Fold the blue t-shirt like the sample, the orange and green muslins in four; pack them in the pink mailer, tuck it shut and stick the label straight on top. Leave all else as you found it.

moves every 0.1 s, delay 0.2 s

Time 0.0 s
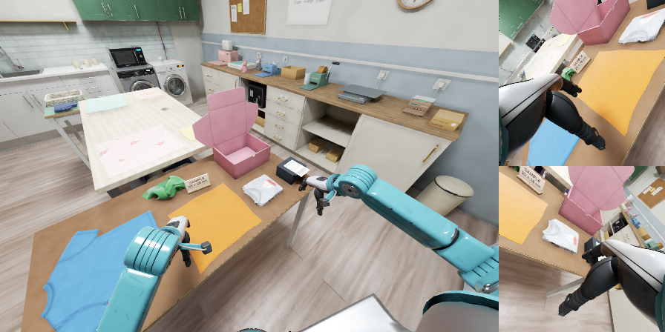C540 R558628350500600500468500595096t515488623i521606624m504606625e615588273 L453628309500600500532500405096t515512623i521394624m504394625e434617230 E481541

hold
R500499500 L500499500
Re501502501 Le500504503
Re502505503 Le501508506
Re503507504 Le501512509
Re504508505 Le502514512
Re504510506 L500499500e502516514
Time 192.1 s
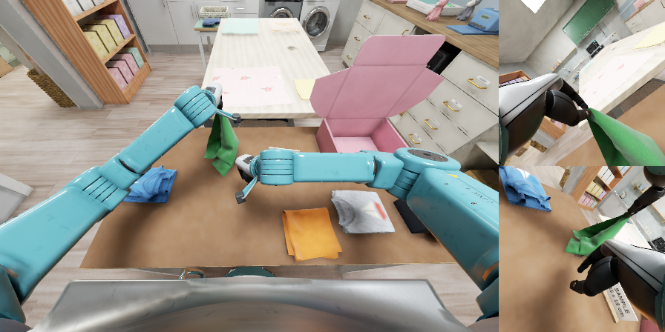C554 R498619320500600501451500587011t515528625i515565625m506544574e584573296 L475590374499590544501544410000t516460623i516445624m507455563e420583290 E500554

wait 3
R497501503500499500500t501499500i500501500 L499500500499500500500
R494501507 L499500501498500500500
R489502511499498500500t500499500 L498500501497500500500
R486503515499497500500 L498499501496500500500
R483504518500496500500 L497499501495500500500
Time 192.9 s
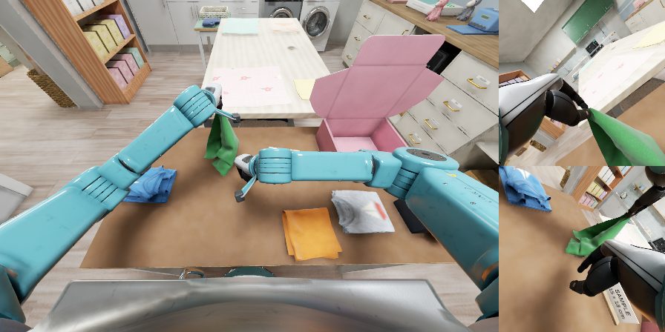C554 R496619322500600500450500587012t515528625i516566625m506544574e582573297 L475590374499591542501542409000t516460623i516446624m507455563e420582291 E500554

R481505520500496500500 L497499501495500500500
R480506521500496500500 L498500501495500500500
R480507521500497501500 L497500501495500500500
R481508520501497501500 L497500502495500500500
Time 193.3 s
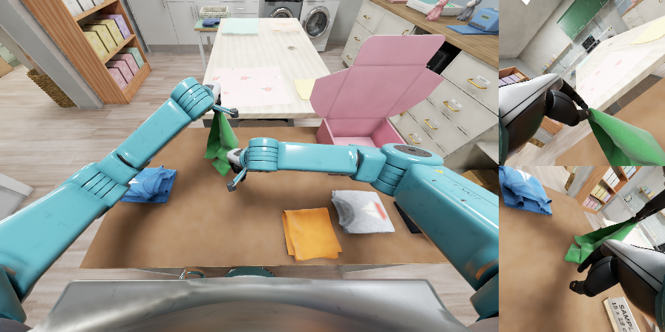C554 R488622331501600499445501583013t515527625i516566625m506544574e574572300 L474590374499594535501535406000t516460623i516446624m507455563e420581292 E500554

R481508520501497501500 L497499502495500500500
R481509519 L497499501495500500500e499492505
R481510519500498500500 L497499501495500500500
R481512519500497500500 L496499501496500500500
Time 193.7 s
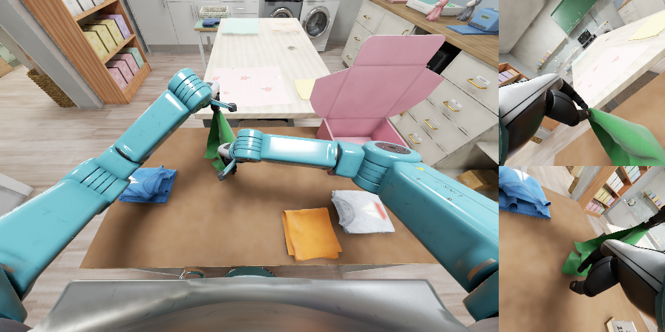C554 R481625338500600499442500581013t515527625i516566625m506544574e565572301 L472590375500596529501529404000t516460623i516446624m507455563e421578294 E500554

R482513519e475497500 L497499501496500500500
R484513516501499500500 L497500501497500500500
R486511514501499500500 L498500501497500500500
R489509510 L498500501
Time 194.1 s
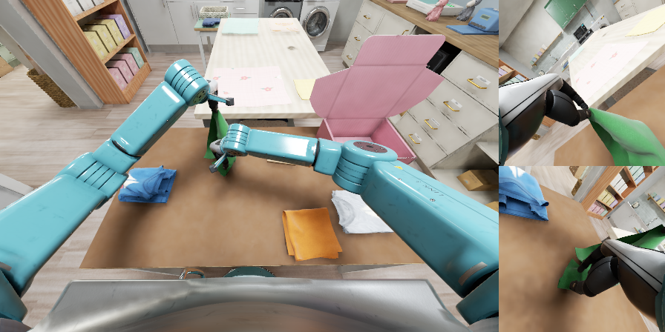C554 R472631347500600499439501579013t515527625i516566625m506544574e554571301 L471590375500597522501522403000t516460623i516446624m507455563e421576295 E500554

R493506507500499501500 L499499501498500500500
R496504504
hold
hold
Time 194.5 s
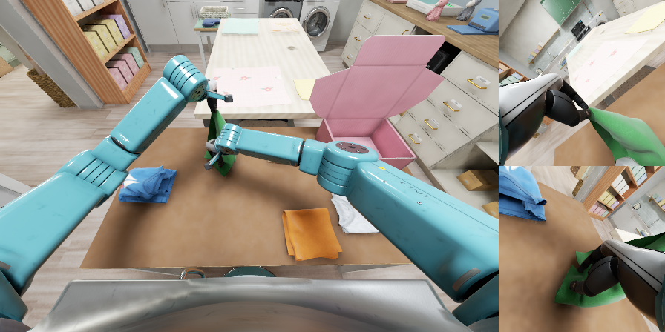C554 R469634350500600499438501579013t515527625i516566625m506544574e548572300 L470590375499598520501520402000t516460623i516446624m507455563e421575296 E500554

hold
hold
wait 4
R500501501501502500500
R499503501501504500500
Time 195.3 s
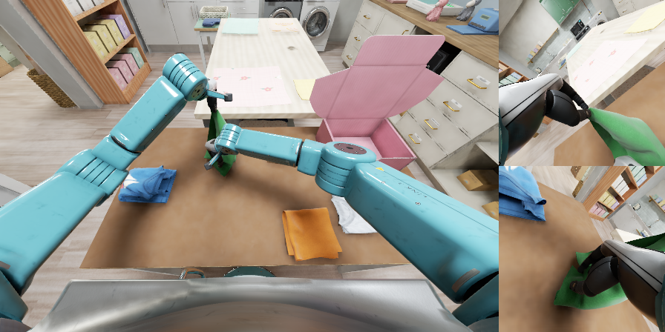C554 R469634350500600499438500579013t515527625i516566625m506544574e548572300 L470590375499598520501520402000t516460623i516446624m507455563e421575296 E500554

R498505501500505500500
R498505502500505500500
R499504502500504499500
R499504501500504500500
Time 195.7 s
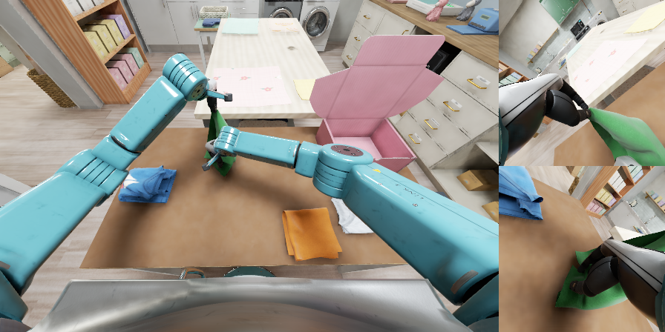C554 R468636351500600500444500583013t515527625i516566625m506544574e546573299 L470590375499598520501520402000t516460623i516446624m507455563e421575296 E500554

R499504502501505500500
R499504502501505500500
R499503501
hold
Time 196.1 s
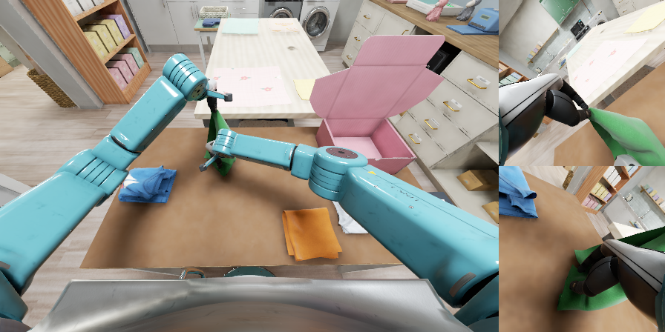C554 R468637352500600500449500586013t515527625i516566625m506544574e544574298 L470590375499598520501520402000t516460623i516446624m507455563e421575296 E500554

hold
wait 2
R500502500
R500505500
R500507500
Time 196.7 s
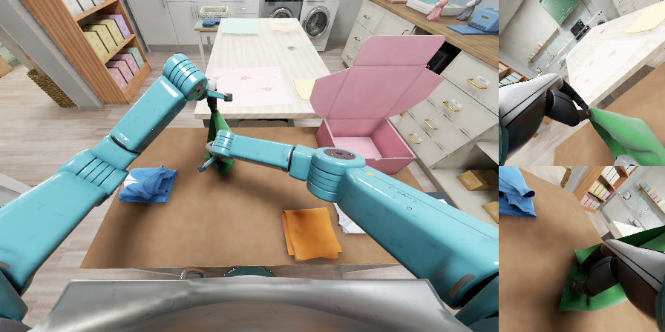C554 R468638352500600501449500586013t515527625i516566625m506544574e544574298 L470590375499598520501520402000t516460623i516446624m507455563e421575296 E500554

R500507500
R500506500
hold
R501504500t501500500 L500501501
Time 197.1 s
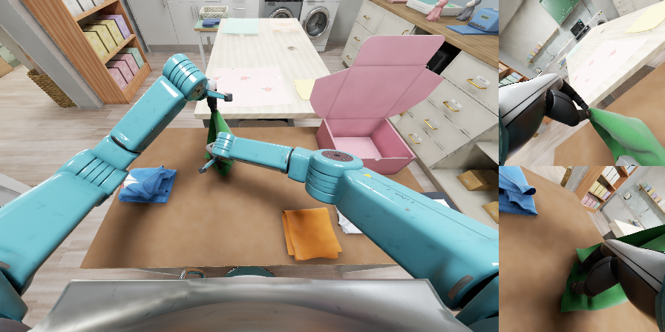C554 R467639352500600501449499586013t514527624i516566625m506544574e543575297 L470589375499598520501520402000t516460623i516446624m507455563e421575296 E500554

R501503500
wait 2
Rt502500500
hold
R501502500
hold
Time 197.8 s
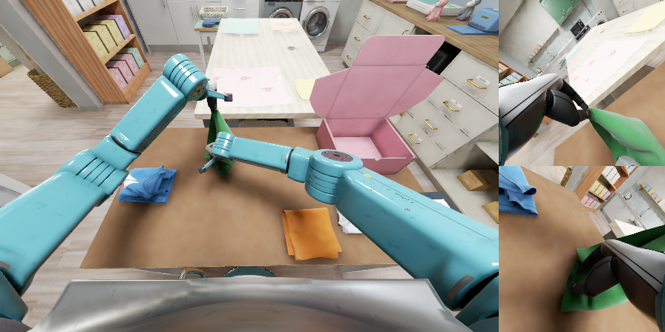C554 R467639352500600500449500586012t515527624i516566625m506544574e543575297 L470590375499598520501520402000t516460623i516446624m507455563e421575296 E500554

hold
Ri500499500
Rt500504500i500496500
hold
Ri500495500
Rt500504500i500495500
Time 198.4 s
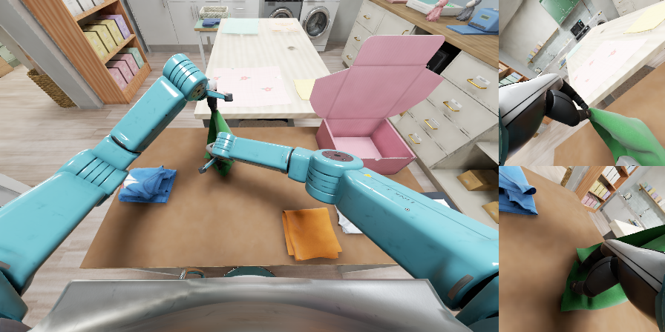C554 R467639352500600500449500586009t515529624i516563625m506544574e543575297 L470590375499598520501520402000t516460623i516446624m507455563e421575296 E500554

R500503501i500495500
Rt500504500i500495500
Rt500504500i500495500
Rt501504500i501495500
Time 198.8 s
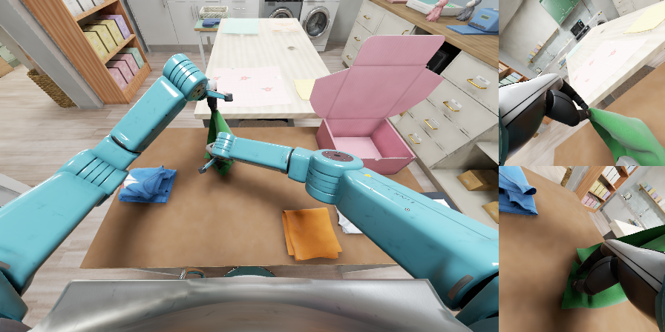C554 R467639352500600500449500586004t515532624i516558626m506544574e543575297 L470590375499598520501520402000t516460623i516446624m507455563e421575296 E500554

Rt501505500i501494500
Rt501505500i501494499
Rt501505500i501495499
Rt500501500i500495499
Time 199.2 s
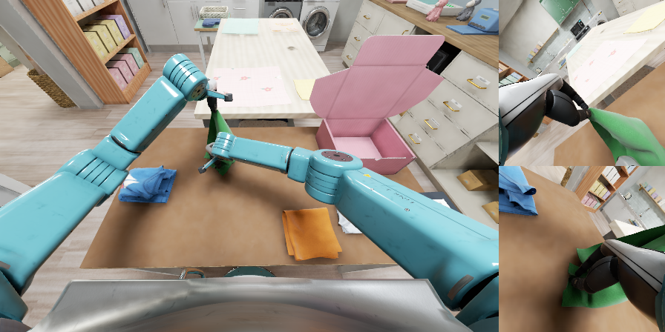C554 R467639352500600500449500586000t515535625i517553626m506544574e543575297 L470590375499598520501520402000t516460623i516446624m507455563e421575296 E500554

R501503500t501507498i501494498m500500499
Rt501514495i502487495m500500497
R501502501t502520493i503482493
R501502501m500500497
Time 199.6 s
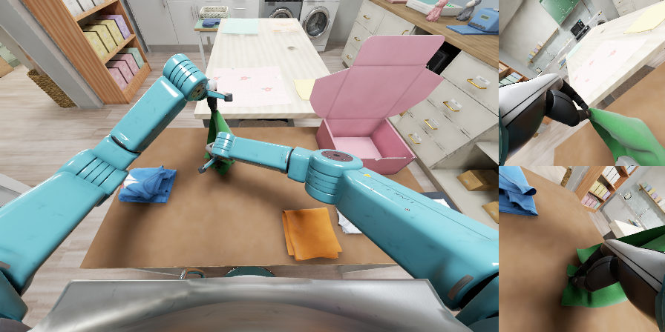C554 R467639352500600500449500586000t515536625i517551625m506544574e543575297 L470590375499598520501520402000t516460623i516446624m507455563e421575296 E500554

R501503501m500500497
Rt502522493i503482492m500500497
Rm500500497
Rm500500497
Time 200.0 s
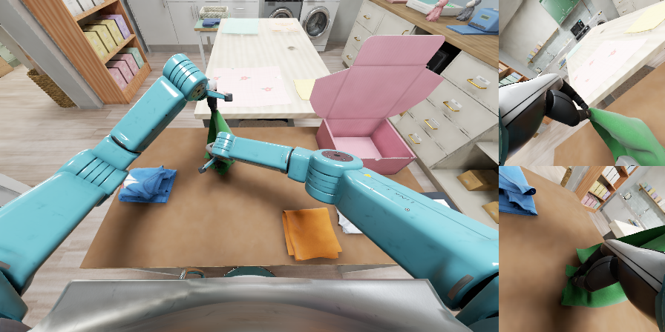C554 R467639352500600501449499586000t515536625i518549625m506544570e543575297 L470590375499598520501520402000t516460623i516446624m507455563e421575296 E500554

Rm500500497
Rm500500497
Rm500500497
hold
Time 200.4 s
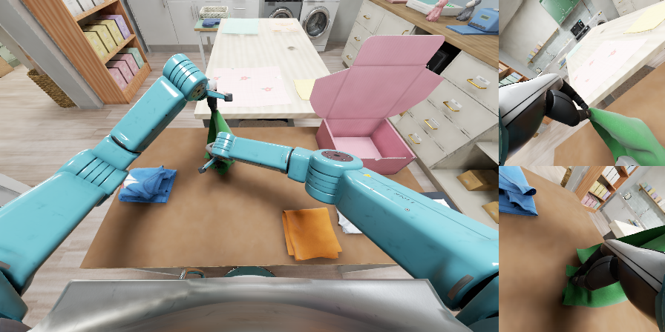C554 R467639352500600501449500586000t514537625i517550625m506544566e543575297 L470590375499598520501520402000t516460623i516446624m507455563e421575296 E500554

Rm500501498
hold
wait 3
R501499500500499500500
R502498499
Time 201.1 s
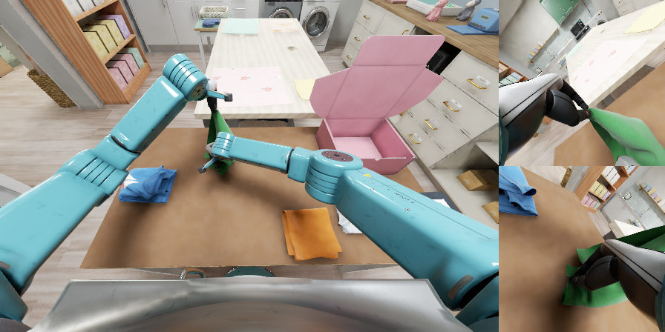C554 R467639352500600500449500586000t514537625i517550625m506545563e543575297 L470590375499598520501520402000t516460623i516446624m507455563e421575296 E500554

R502495499500498500500
R501491498500497501500
R500487497500497501500
R501486496499496501500
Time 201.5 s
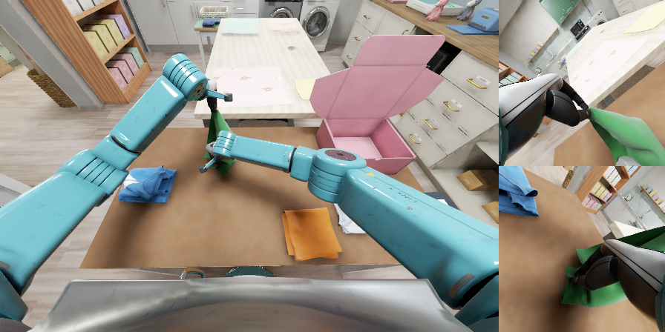C554 R468636351499600501446499584000t514537625i517550625m506545563e545574298 L470590375499598520501520402000t516460623i516446624m507455563e421575296 E500554

R501487497499496501500
R501489497500497501500
R501491498500497501500
R500494499
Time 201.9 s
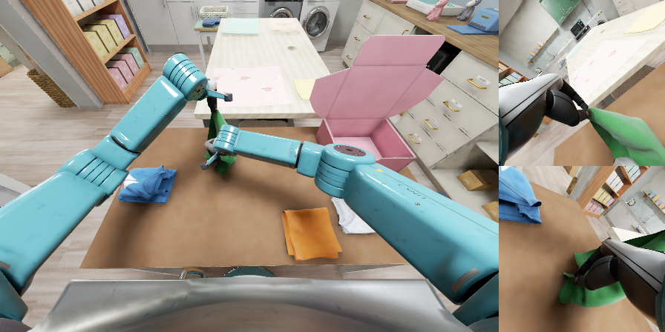C554 R468631349498600500442499581000t514537625i517550625m506545563e549573299 L470590375499598520501520402000t516460623i516446624m507455563e421575296 E500554

R500497499
hold
hold
hold
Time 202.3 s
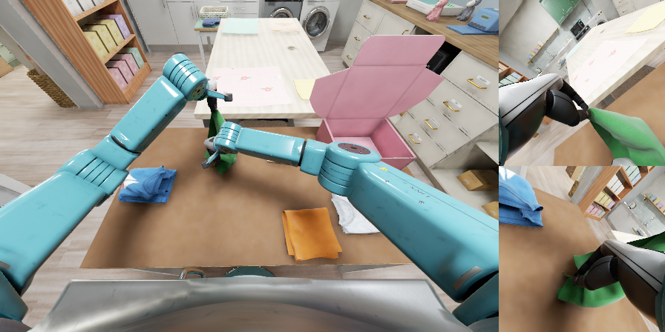C554 R468630349497600500441499581000t514537625i517550625m506545563e550572300 L470590375499598520501520402000t516460623i516446624m507455563e421575296 E500554

hold
R500497497500498501500 L498498500502500500500
R500492493500495501500 L496495499503500500500
R501487489500493502500 L494493499504500500500
R501483486500491503500 L492491499506500500500
R501479482501489504500 L490488499507500500500
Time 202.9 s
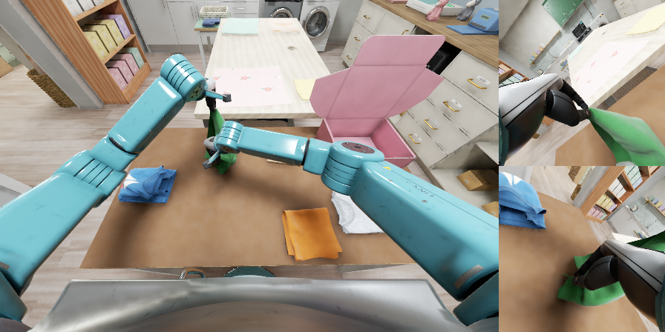C554 R468627346496600500436497577000t514537625i517550625m506545563e554572301 L469588375499597523501523403000t516460623i516446624m507455563e419576295 E500554

R500475480501487505500e521491505 L488487499508500500500
R500474479501487505500 L488487498508500500500
R501474480501488505500 L487487498507500500500
R500474479501488505500 L487487499506500500500
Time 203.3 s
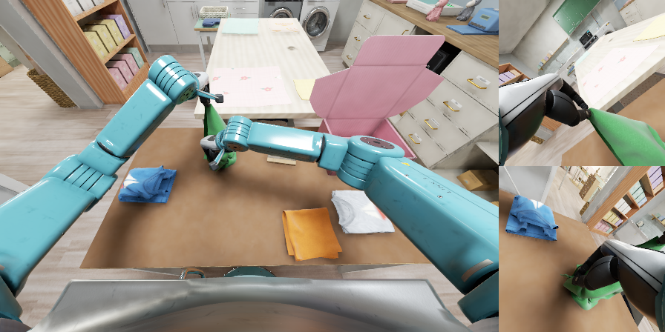C554 R468616337488599500423491563000t514538625i517550625m506545563e562569302 L464582375499594535501535406000t516460623i516446624m507455563e414577292 E500554

R499473479501488506500 L488488499506500500500
R498473479502489506500 L488488498505500500500
R498473479504489506500 L488488497505500500500
R496473478505489507500 L487488497505500500500
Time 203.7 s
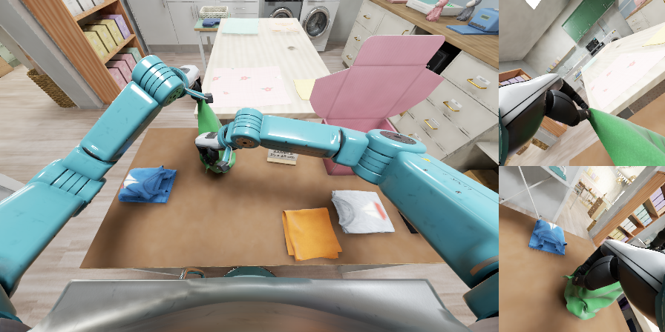C554 R468604328480598501415482549000t514538625i517550625m506545563e569566303 L458576374499590543501543410000t516460623i516446624m507455563e409576290 E500554

R495474478506490507500 L487489496505500500500
R494473479506490506500 L487489496504500500500
R493472480507490506500e505491502 L488490495504500500500
R493472480507490506500e504490503 L488490495504500500500
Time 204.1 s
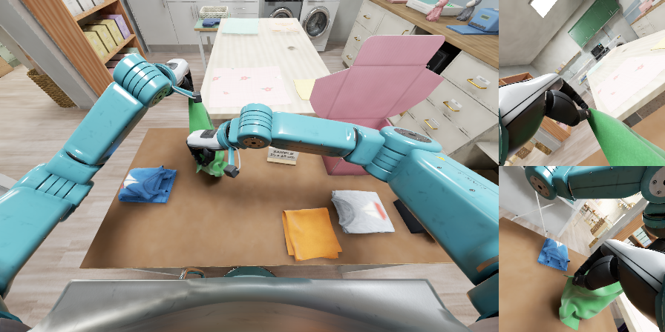C554 R465592320470595506411470534000t514538625i517550625m506545563e573565303 L453571373499587549501549413000t516460623i516446624m507455563e404576287 E500554

R493473481507490506500e502491503 L487490496503500500500
R493472483507491506500e501490503 L486491496503500500500
R493471484507491505500e499488503 L485492496503500500500
R493470484507490504500 L486493495503500500500
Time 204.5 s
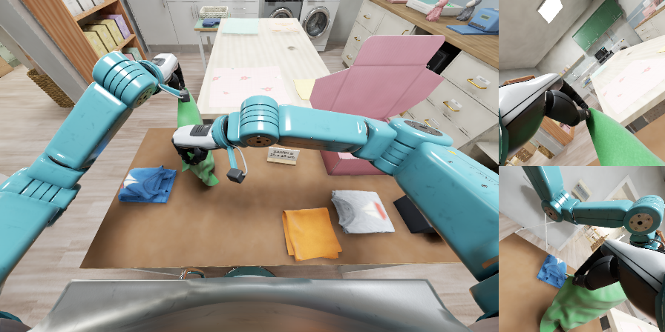C554 R462582313462592511410460519000t514538625i517550625m506545563e574560304 L448568371499585553501553415000t516460623i516446624m507455563e399575284 E500554

R492471484507491504500 L485494495503500500500
R492474487506492504500 L486494496503500500500
R493477489505493503500 L488495496503500500500
R495481491504494502500 L490497497
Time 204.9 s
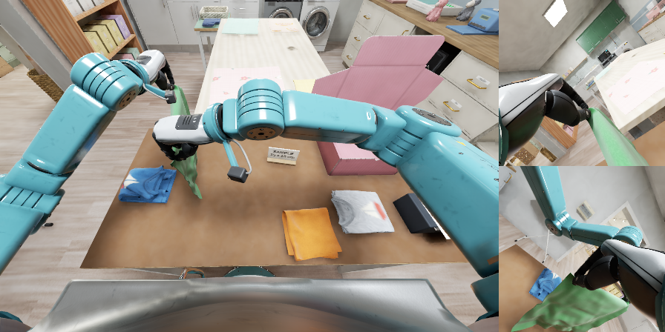C554 R459570307455588515411454504000t514538625i517550625m506545563e572555306 L442565369500582557501557418000t516460623i516446624m507455563e394575280 E500554

R496487493503496502500 L493498499
R498494496 L496499500501499500500
R500498498 L498500501
hold
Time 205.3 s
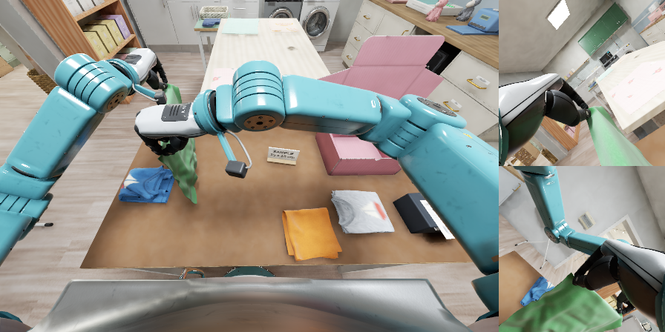C554 R457564305452586517413451496000t514538625i517550625m506545563e571552307 L439564368500581558501558419000t516460623i516446624m507455563e392574278 E500554

hold
hold
hold
hold
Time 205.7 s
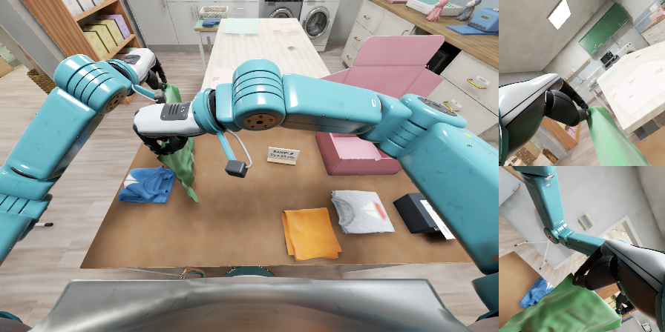C554 R457564305451586517413451496000t514538625i517550625m506545563e571552307 L439564368499581558502558419000t516460623i516446624m507455563e392575277 E500554

hold
hold
hold
hold
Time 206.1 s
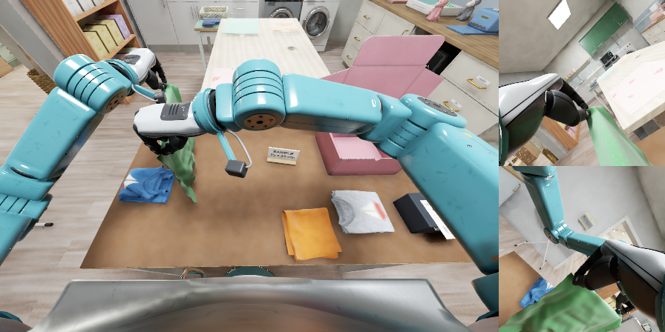C554 R457564305451586517413451496000t514538625i517550625m506545563e571552307 L439564368499581558502558419000t516460623i516446624m507455563e392574277 E500554

hold
hold
hold
hold
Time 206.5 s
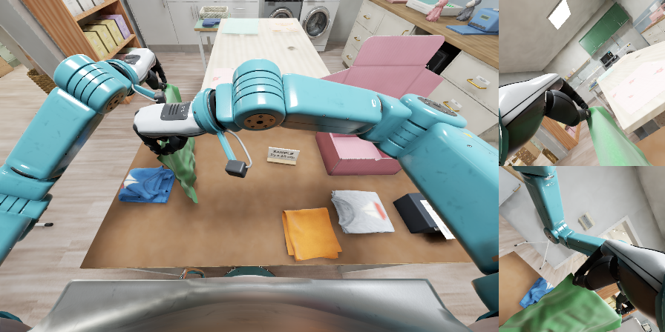C554 R457564305451586517413451496000t514538625i517550625m506545563e571552307 L439564368499581558502558419000t516460623i516446624m507455563e392574277 E500554

hold
hold
hold
hold
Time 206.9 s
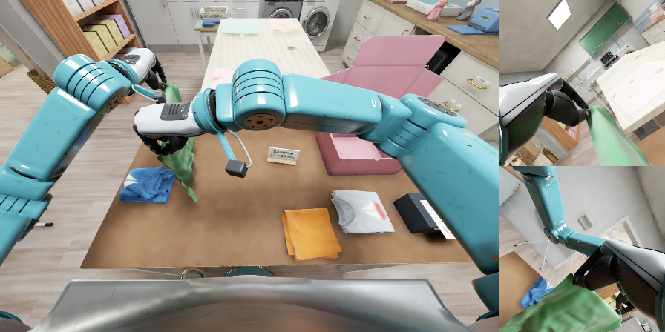C554 R457564305451586517413451496000t514538625i517550625m506545563e571552307 L439564368499581558502558419000t516460623i516446624m507455563e392574277 E500554

hold
hold
hold
hold
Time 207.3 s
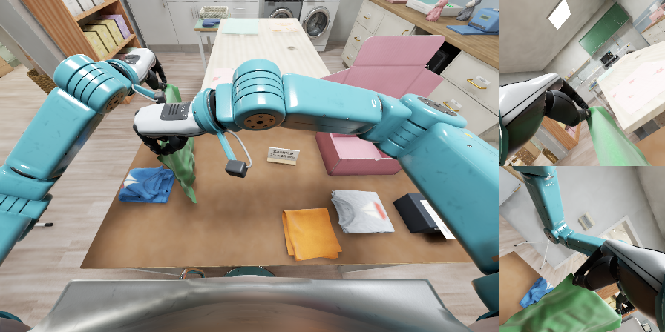C554 R457564305451586517413451496000t514538625i517550625m506545563e571552307 L439564368499581558502558419000t516460623i516446624m507455563e392574277 E500554

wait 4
R502504500500499499500 L503503502
R505507501 L506507502499500501500
R510512504500498498500 L510512503e505503504
R513515505500497498500 L514515503499500500500
R516518507500498497500 L518518504498500500500
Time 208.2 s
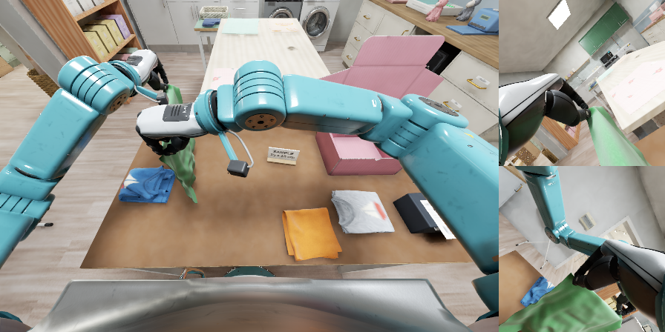C554 R458565305452586517412452495000t514538625i517550625m506545563e573552306 L441566368499582557501557418000t516460623i516446624m507455563e393575278 E500554

R519519507500499497500 L521519504497500500500
R522520507500500497500 L523519505497500500500
R523519507499500497500 L524519506497500500500
R523517507499501497500 L524518507497501500500
